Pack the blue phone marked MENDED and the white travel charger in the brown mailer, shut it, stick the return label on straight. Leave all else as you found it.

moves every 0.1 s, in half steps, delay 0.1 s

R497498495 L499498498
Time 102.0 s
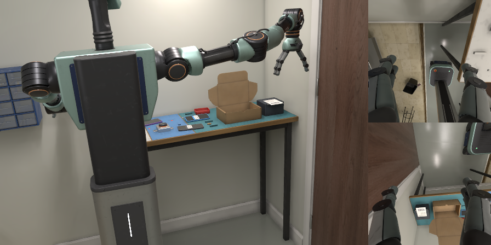C519 R615581643500600500402500479126t500425646i512574647m488574647e561544587 L337623683500600500598500521126t500575645i512426647m488426647e353590610

R495500497
R491510502498502500500
R483530510496506499500e499530512
R474548523493508496500e498548518
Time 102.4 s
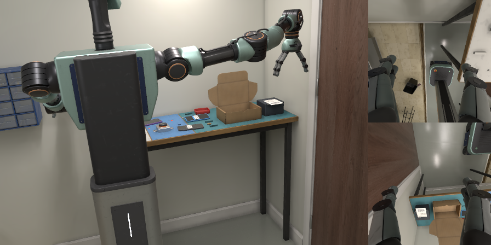C519 R614583644500600499402500480126t500425646i512574647m488574647e561544587 L337622683500600500598500521126t500575645i512426647m488426647e353589610

R462562538491510494500e494560525
R453568549492512492500
R442566560495514488500
R432558568497516487500
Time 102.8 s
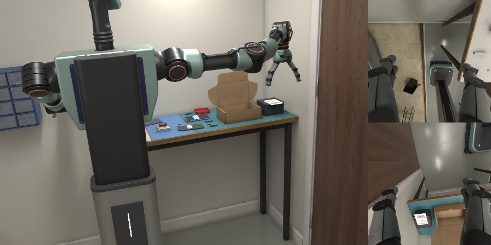C519 R605598655505600492401505489126t500425646i512574647m488574647e559559594 L337622684500600500598500521126t500575645i512426647m488426647e353589610

R425548575502516484500
R425534575506514485500
R427522571508512485500
R434510560509512488500 L499498496
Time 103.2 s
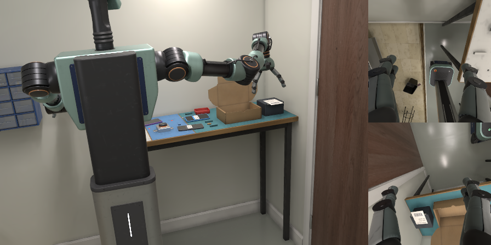C519 R590606671515599494401515500126t500425646i512574647m488574647e552572604 L337622684500600500598500521126t500575645i512426647m488426647e353590610

R450500544509510490500
R465498527508506494500
hold
R496498499
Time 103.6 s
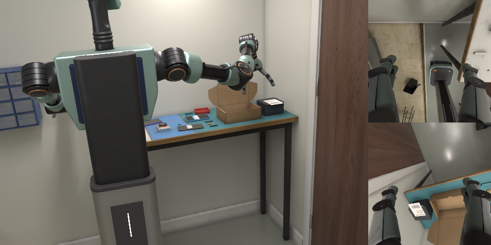C519 R583607678520598497402521506126t500425646i512574647m488574647e549576608 L337623684500600500598500521126t500575645i512426647m488426647e353590610

R499498496500500500500
hold
R497498497t500501500i500499500m500499500
R469514511503506497500t500510500i500490500m500490500 L499498496504502501500
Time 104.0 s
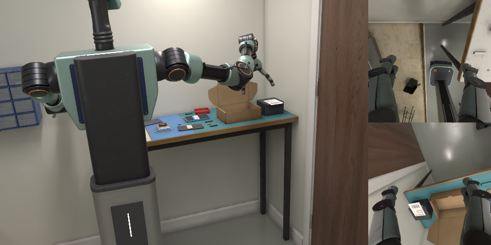C519 R583607678520598497402521506126t500425646i512574647m488574647e548576608 L337623683500600500598500521126t500575645i512426647m488426647e353590610

R429538530508512494500t500512500i500488500m500488500 L500500492510504502500
R400556540512518495500t500511500i500489500m500489500 L503502486517512506500
R392558540515520497500t500508499i500490499m500490499 L504504482525518508500
R389558533516520500500t500507500i500489500m500489500 L510504474528528511500
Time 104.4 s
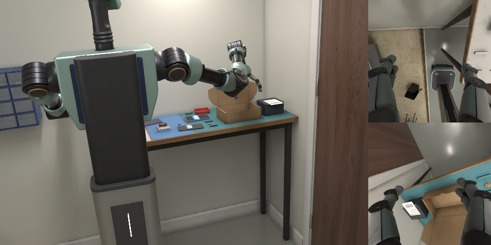C519 R565617687524597502404523518105t500438646i512560647m488560647e542586610 L338623682496599512599502514126t500575645i512426647m488426647e355599604

R387556526518520500500t500506500i500490500m500490500 L512504466526538512500
R384552520518522502500t500506500i500495500m500495500 L516506461519548515500
R381548515519522507500t500507500i500496500m500496500 L518510457511554515500
R378546510520524511500t500500501i500497500m500497500 L519510455505558514500
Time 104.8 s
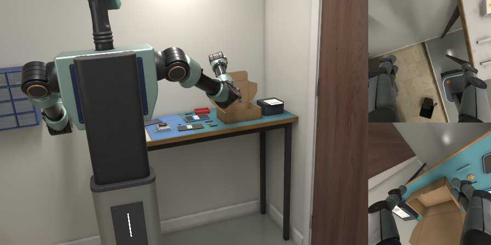C519 R541629692523597511408518536088t500446646i512551647m488551647e532598610 L341624675493596528598512482126t500575645i512426647m488426647e359612593

R380542502521526513500t500497500i500499500m500499500 L518508457503558513500
R378536495521528515500t500502500 L519508455503558513500
R377530489520528519500t500508500i500495500m500495500 L519510455505558515500
R377526483521530524500t500502500i500500499m500500499 L519510455505558515500
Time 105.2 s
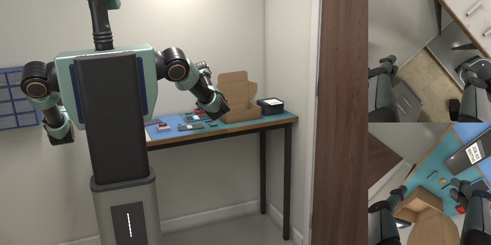C519 R516637692516596521416502555085t500448646i512549647m488549647e521610607 L346626666496594533580523445126t500575645i512426647m488426647e362619584

R376520477521534525500t500504500i500497500m500497500 L519510455503558515500
R379512471520536529500t500500499i500502500m500502500 L519508455503558513500
R384506468519538531500 L518508457505558514500
R395496465517538533500i500502500m500502500 L518508461505554514500
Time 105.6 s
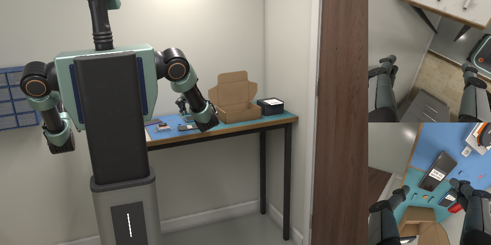C519 R490640687504594533435477573081t500450646i512548647m488548647e509620600 L350628657501593537548532418126t500575645i512426647m488426647e363624575

R401490458514540536500t500499500 L517508463505548512500
R414486457512538536500 L511504472504534507500
R423486459511536533500 L507504481503524505500
R443488470509526525500 L502502490501512502500
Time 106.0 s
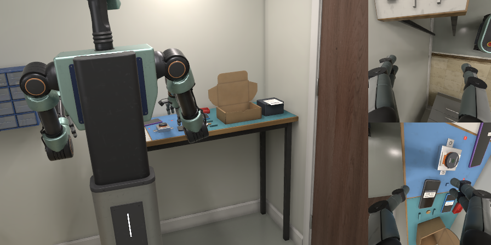C519 R471638679491590543465457583083t500449645i512549647m488549647e497627590 L353630652505592539522537410126t500575645i512426647m488426647e363627569

R461492481506518518500
R482494490502508509500
R495498495501502504500
R499498498
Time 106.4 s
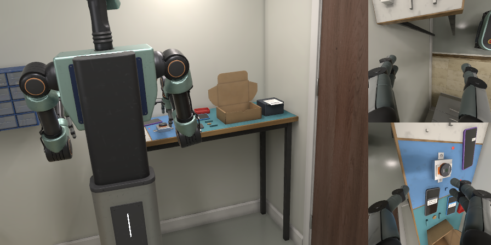C519 R466637677488588546476453585083t500449646i512549647m488549647e492629587 L353630651505592539520538410126t500575645i512426647m488426647e363627569

R500498498500500500500
hold
L500498498
hold
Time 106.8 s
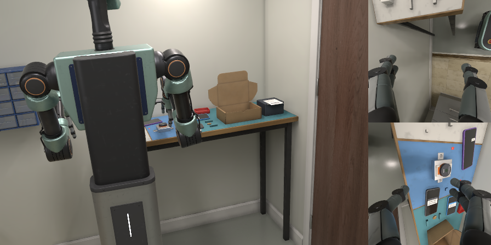C519 R466637677488588546476453585083t500449646i512549647m488549647e492629587 L353630651505592539520538410126t500575645i512426647m488426647e363627569

hold
R501496496
hold
hold
hold
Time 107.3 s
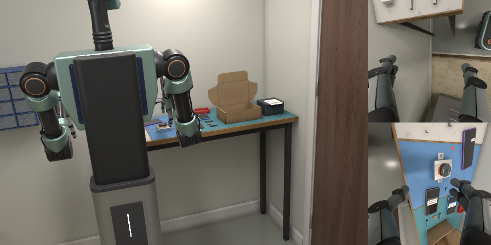C519 R466636677488588546476452585083t500449646i512549647m488549647e492629587 L353630651505592539520538410126t500575645i512426647m488426647e363627569

R500496498 L500496498
R500488498e498488501 L500486498e496486501
R500472498e498472500 L500470498e496470499
R500456498e498458501 L499456498e498456501
R500446498e499454506 L499446496e497454505
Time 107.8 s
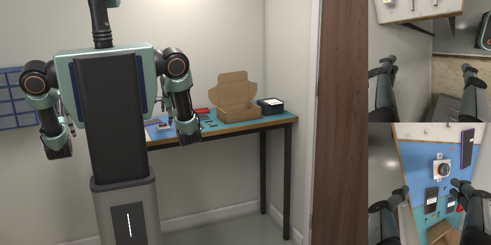C519 R466633677488588546476453585083t500449646i512549647m488549647e492624587 L353626651506592539520538410126t500575645i512426647m488426647e363622569

R500442498e498454510 L500444498e496452507
R500450498e499456506 L500450500e499454506
R500458498e498458501 L500458498e500458502
R499458498e498458500 L501458496e498458500
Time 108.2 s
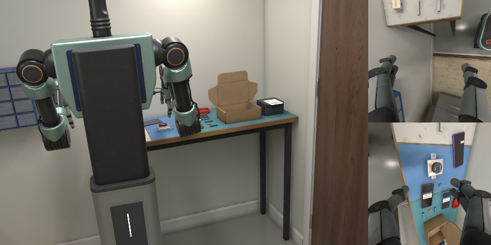C519 R466622677488588546476453585083t500449646i512549647m488549647e492615588 L353616651505592539520538410126t500575645i512426647m488426647e363613570

R499458498e498456500 L501458496e498456500
R500460498e499458498 L500460498e499458498
R500468498e499460494 L500470498e499460494
Re499476496 L500484498e499476494
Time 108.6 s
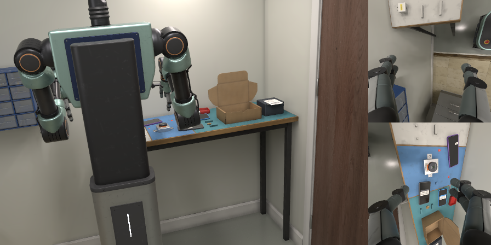C519 R466614677488588546476452585083t500449646i512549647m488549647e492606587 L353607651505592539520538410126t500575645i512426647m488426647e363604569

hold
R500498498
hold
hold
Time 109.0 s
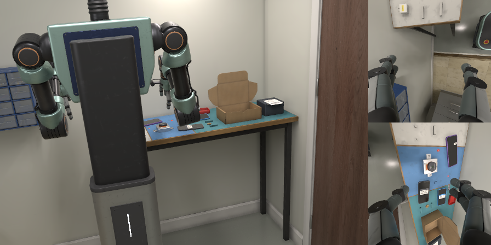C519 R466613677488588546476453585083t500449646i512549647m488549647e492605587 L353606651505592539520537409126t500575645i512426647m488426647e363603569

hold
B503495500
B510485499
B518473499
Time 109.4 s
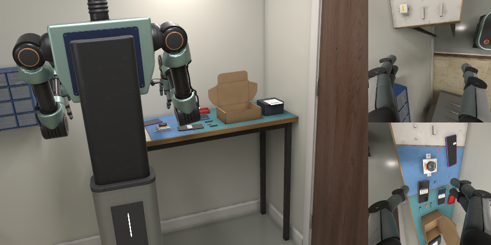C519 R467612678488588546476452585083t500449646i512549647m488549647e494605589 L354606652506592540520538410126t500575645i512426647m488426647e365603571

B525462498
B530454497
B533448497
B535446497
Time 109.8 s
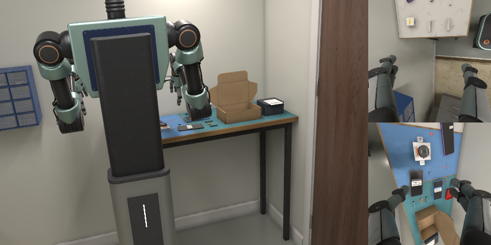C519 R484613694488588546477453585083t500449646i512549647m488549647e510605604 L371606670506592539519537409126t500575645i512426647m488426647e381603587

B534447497
B532451497
B528457498
B523465498
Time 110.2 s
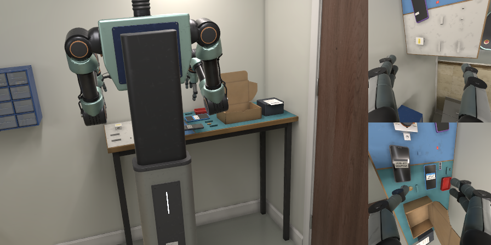C519 R503613711488588546478453585083t500449646i512549647m488549647e528605620 L390606687506592539519538409126t500575645i512426647m488426647e398603604

B515477499
B508488499
hold
hold
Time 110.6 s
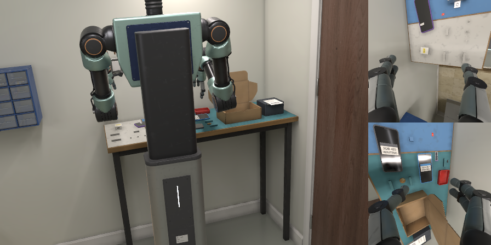C519 R509613717488588546478453585083t500449646i512549647m488549647e533605625 L396606693506592539518537409126t500575645i512426647m488426647e403603610

hold
hold
hold
hold
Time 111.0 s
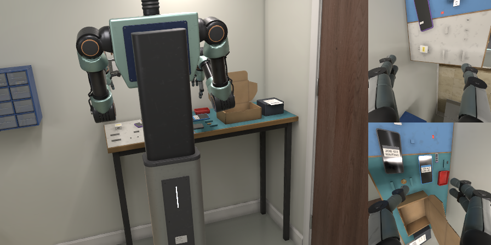C519 R508613716489588546478453585083t500449646i512549647m488549647e533605625 L395606693506592539518538409126t500575645i512426647m488426647e404603610

hold
hold
hold
hold
